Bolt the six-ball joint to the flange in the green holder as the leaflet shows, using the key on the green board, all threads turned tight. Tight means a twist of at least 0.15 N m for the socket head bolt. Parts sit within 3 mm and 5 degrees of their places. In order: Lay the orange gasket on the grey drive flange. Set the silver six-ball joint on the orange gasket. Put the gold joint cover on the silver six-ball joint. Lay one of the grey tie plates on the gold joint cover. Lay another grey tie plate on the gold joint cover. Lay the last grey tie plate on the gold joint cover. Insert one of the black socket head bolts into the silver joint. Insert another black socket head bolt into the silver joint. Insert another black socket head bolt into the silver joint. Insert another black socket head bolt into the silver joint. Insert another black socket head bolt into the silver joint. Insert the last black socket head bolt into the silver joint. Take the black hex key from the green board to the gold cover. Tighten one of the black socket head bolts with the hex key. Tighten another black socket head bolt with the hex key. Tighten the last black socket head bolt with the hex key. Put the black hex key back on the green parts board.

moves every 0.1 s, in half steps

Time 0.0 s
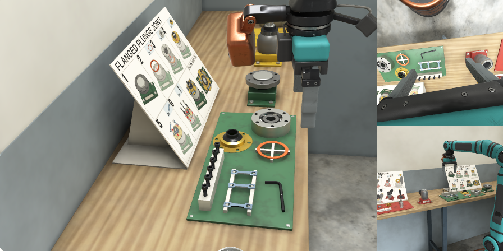C531 R534591407500600500489500401110

R503498499500500500482
R503506511501504503500
R505518526500508507500
R509538555503518514500
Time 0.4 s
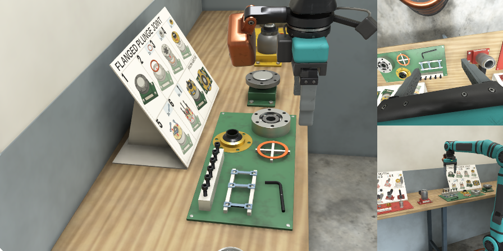C531 R535593410498600500486500401092

R512556580504526521500
R514572600506534525500
R517580611508536529500
R518584616510538530500
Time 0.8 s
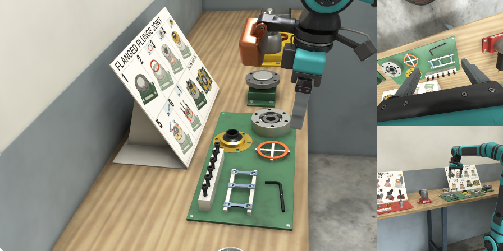C531 R536604425486599504469500405092

R519584619513538529500
R518584621514538527500
R518584621516538528500
R520584622517538526500
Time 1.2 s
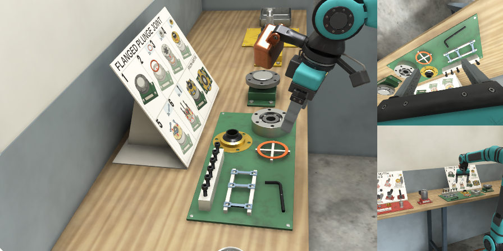C531 R539618444473595515450499413092

R520582622519540526500
R519578619520538524500
R519574612520536521500
R517564595517530518500
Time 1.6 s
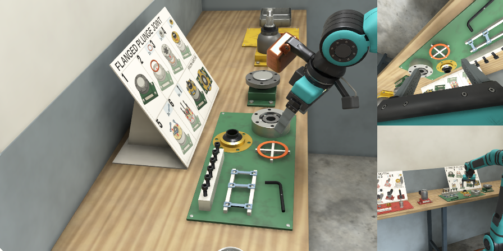C531 R541629460466590528435500424092

R515550575515524514500
R510532548511516509500
hold
R503504511
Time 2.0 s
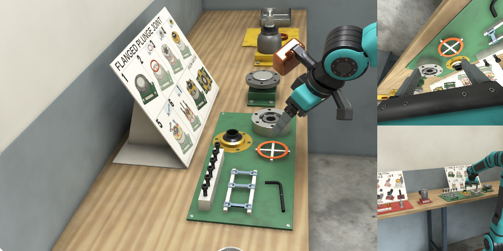C531 R543636470464585538427500431092

hold
R502498501
hold
hold
hold
R503496499
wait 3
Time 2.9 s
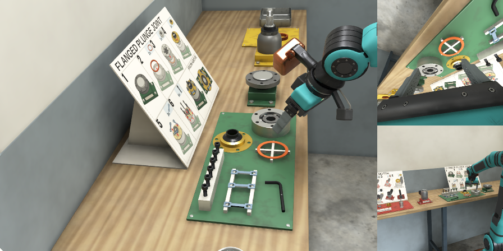C531 R543636470465585538427500432092

R501500498
R490510497
R477524495
R460544492
R450556491
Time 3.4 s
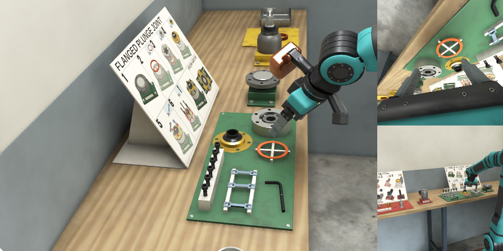C531 R540639470465585538427500432092

R450562491
R457560493
R475550494501502503500
R488538497
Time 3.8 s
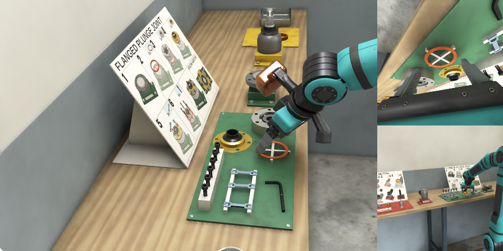C531 R533649469465585539427501432092

R497522498
hold
hold
hold
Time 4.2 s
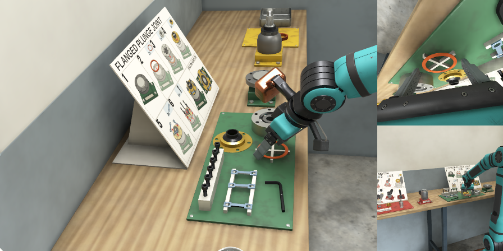C531 R532652469464585539426500432092

hold
R503498499500500500478
hold
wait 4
R501490498
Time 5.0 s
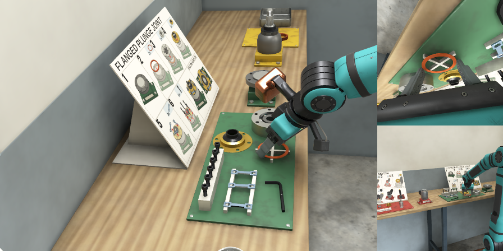C531 R532652469464585539426500432071

R502478501
R502456513
R504436533
R506428567
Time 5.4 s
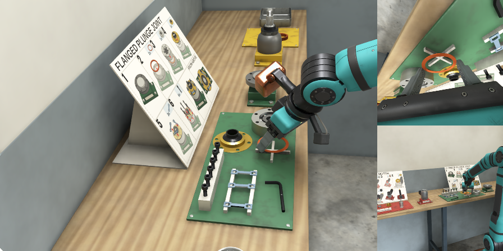C531 R532647470464585539426500432071

R507432600
R509446627500502500500
R511460640
R512468645
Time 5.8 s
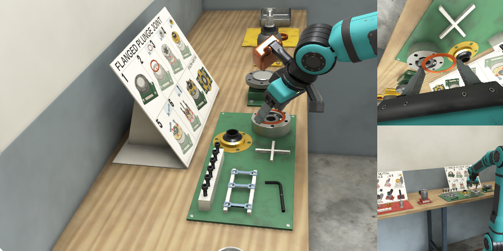C531 R533638485464585539426500432071

R512472645
R513474648502502501500
R513476648502504501500
R513476648
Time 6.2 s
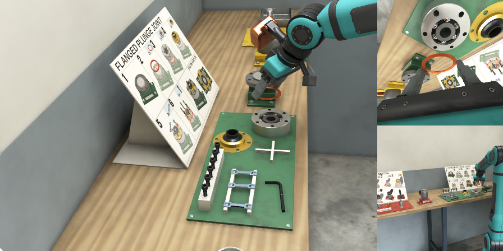C531 R534634508464585539426499433071

R512476645
R512476638
R509478627503502499500
R508480603
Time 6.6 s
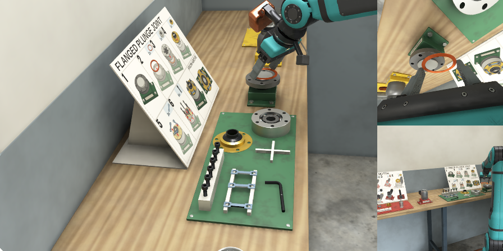C531 R536631534465585539425499434071

R507484577
R505488545
R504492521
hold
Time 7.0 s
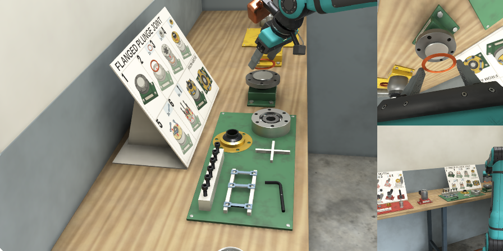C531 R537629544465585540425500434071

hold
hold
R504512498
R504526498
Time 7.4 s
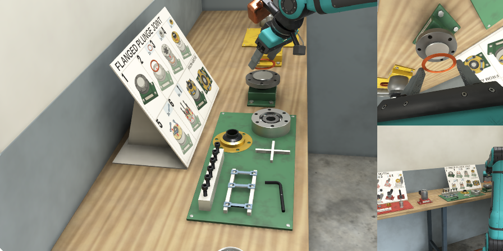C531 R537630544465585540425500434071

R505538499
R504542498
R504536498
R504530498
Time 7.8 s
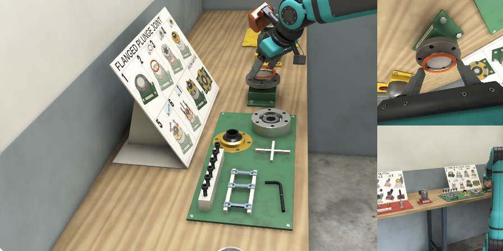C531 R537637544465585540424500434071

R501516498498500499500
R501506498
R501500498
hold
hold
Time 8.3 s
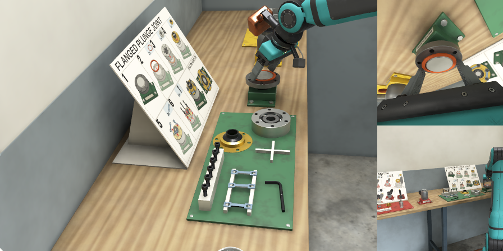C531 R537638544466585539425500434071

R501496498502502501514
hold
hold
R502496497500500500500
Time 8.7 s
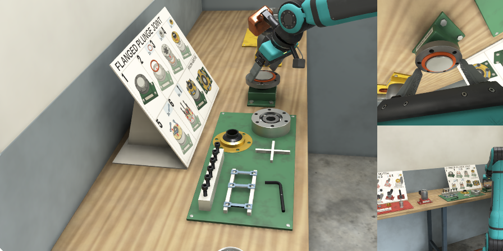C531 R537638544466585540424500435085

hold
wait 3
R503490499
R501480494
R500470469500494500500
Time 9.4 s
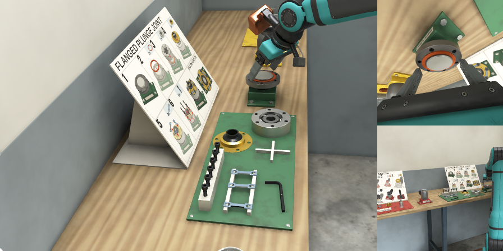C531 R537637544466585540424500435085

R499466436500490500500
R498478398502484501500
R497492370501480503524
R497506351501478503500
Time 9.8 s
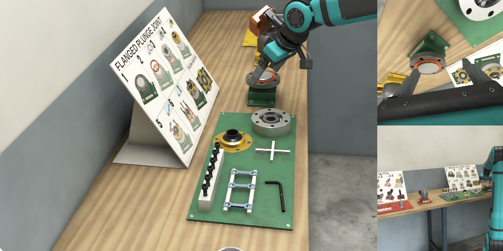C531 R537634529462585537430500429106

R495512345501476503500
R496514348502478501500
R496514360500478500500
R498512384500482500500
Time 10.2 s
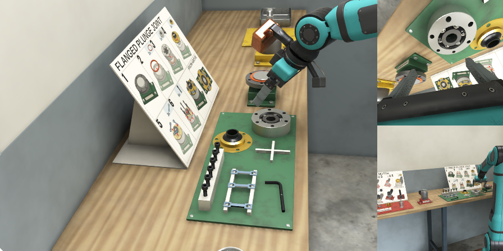C531 R536637505457584533439501421109

R499508413499486502500
R500504446
hold
hold
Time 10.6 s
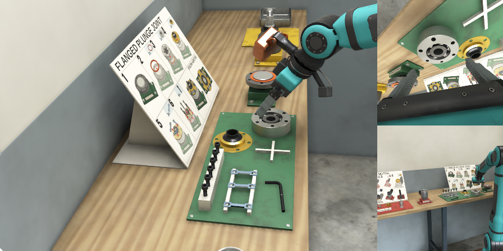C531 R536638497455584531443500418109

hold
hold
R501522498
R501546498
R501564498
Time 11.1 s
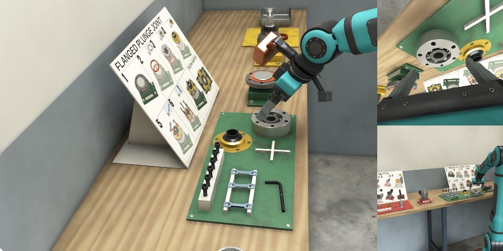C531 R536642497455584531443500418109

R501562498
R501556498
R501548498
R501532498
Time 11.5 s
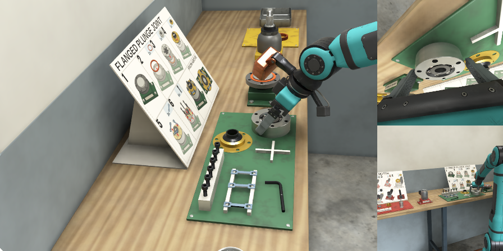C531 R536651497455584531443500418109

hold
R504504498
hold
hold
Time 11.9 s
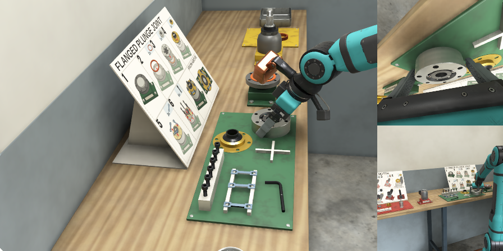C531 R536653497455584531443500418109

hold
R501498498500500500460
R501498498500500500460
R500496500500500500460
R500496500500500500490
R500496500500500500490
R500496500500500500490
hold
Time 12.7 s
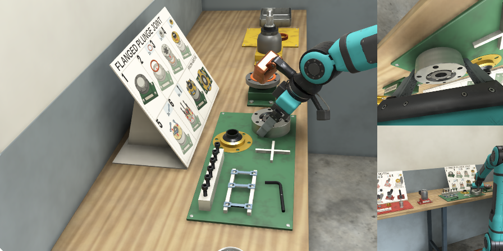C531 R536653497455584531443500418099

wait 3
R501490498
R503480499
R501460505
R502440515500502500500
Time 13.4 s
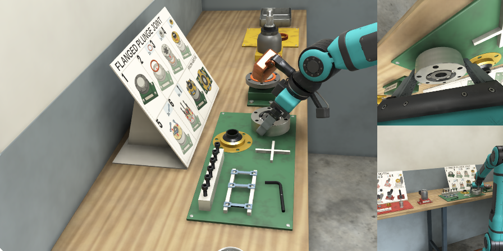C531 R536651497456584530443500418099

R505422538502506501500
R508412561502508501500
R508416584502510501500
R506424597502510501500
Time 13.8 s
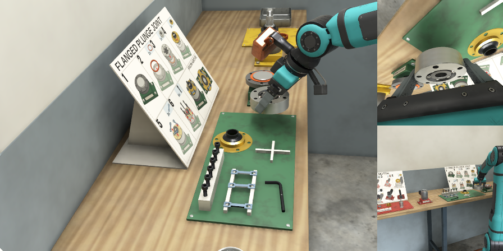C531 R536640505457584532440500420099

R507438607502510501500
R507446612502510501500
R507450612502510501500
R509452613502510501500
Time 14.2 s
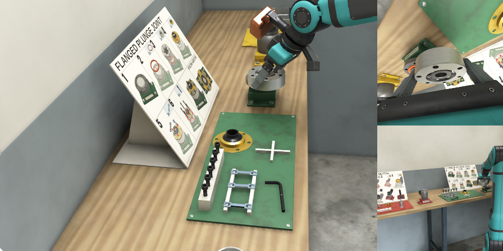C531 R537633523459585534436500423099

R507460612502510501500
R507472607502510501500
R506494583
R504512556502506501500
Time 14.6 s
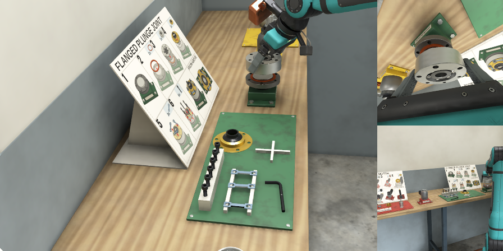C531 R538629541461585536432500427099

R505514526
hold
hold
hold
hold
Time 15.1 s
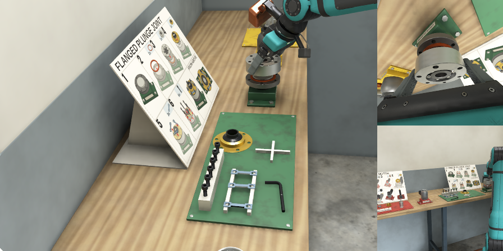C531 R538632544461584537431500428099

R502506497
R502518497501500503500
R502526497
R502522497
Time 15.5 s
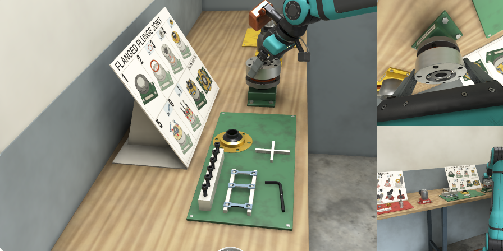C531 R538635544461584537431500428099

R502510497
hold
hold
hold
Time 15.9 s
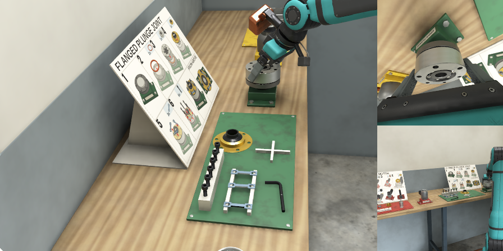C531 R538637544461584537431500428099

R501498498500500500511
hold
hold
hold
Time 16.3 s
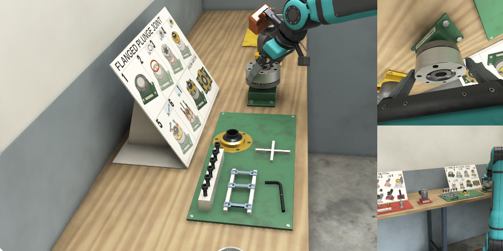C531 R538637544461584537431500428110

hold
hold
hold
R503482499
R503464499
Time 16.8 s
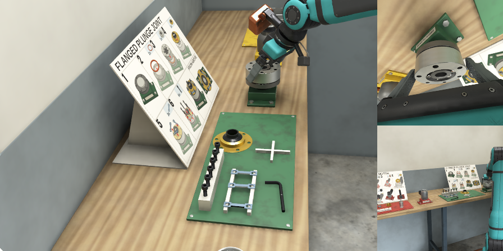C531 R538637544461584537431499428110

R502446497
R500436493
R489434472500496500500
R475438445502492501500
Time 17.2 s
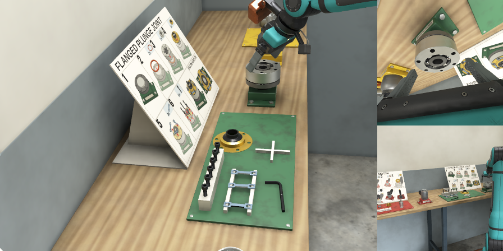C531 R537629543461584537431500428110

R459458410502486501500
R448484382502484501472
R438506367502482501500
R435514360501480503500
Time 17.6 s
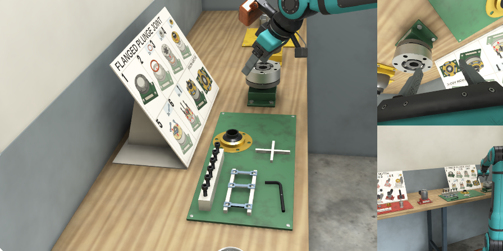C531 R528625524457584534438500422082

R434520357499480502500
R434522357499480502500
R434524357499480502500
R435530360501480503500
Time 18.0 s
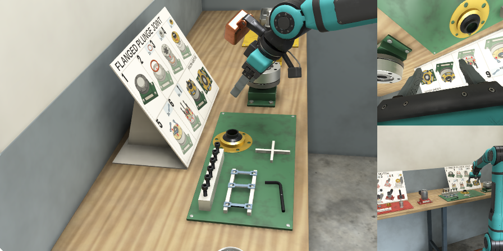C531 R518629502453583530447500415082

R441542370501482503500
R449554387501482503500
R465560418499486502500
R479556450
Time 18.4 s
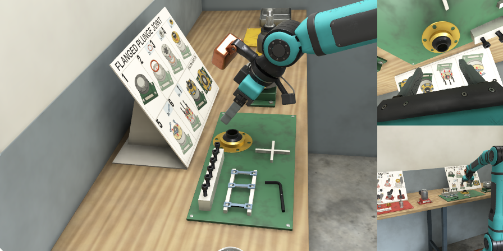C531 R510637485450583526454500411082

R491538476499494502500
R497520489
R500506496
hold
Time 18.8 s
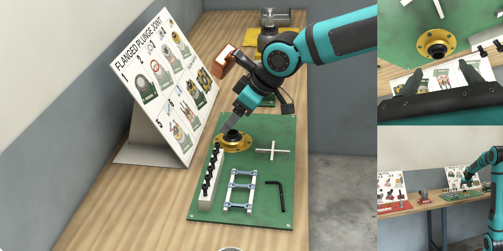C531 R509641483449583525456500410082

hold
hold
R501512498
R501528498
R501546498
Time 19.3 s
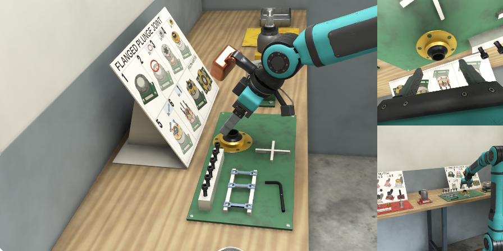C531 R509643483449583525456500410082

R500554500
R501550498
R501538498
R503522499
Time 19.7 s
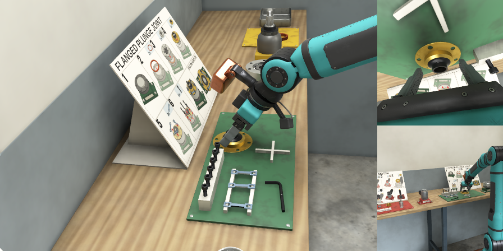C531 R509650483449583525456500410082

R503510499
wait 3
R501496498500500500460
R501496498500500500460
R501496498500500500460
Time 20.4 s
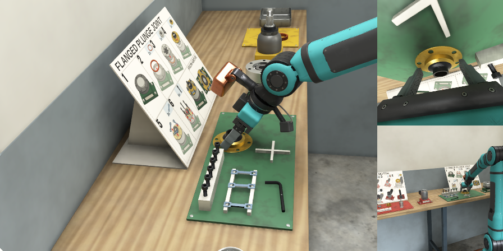C531 R509653483449583524456500410082

hold
R501498498
R501498498500500500460
R501498498500500500490
R501498498500500500490
R501498498500500500490
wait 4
